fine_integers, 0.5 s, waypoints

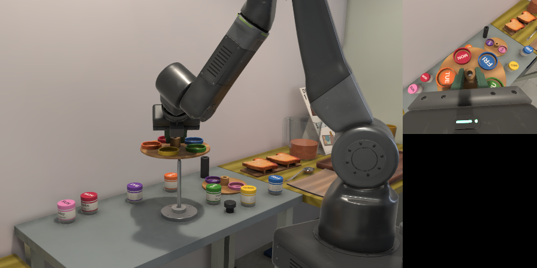R 487 215 1011, 66 -25 -71, -35 -94 0, 26. Camera -567 652 1309, 87 -42 -24, -43 -90 1
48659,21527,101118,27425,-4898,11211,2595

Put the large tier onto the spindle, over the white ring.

49555,20054,100224,27071,-5666,11154,1755
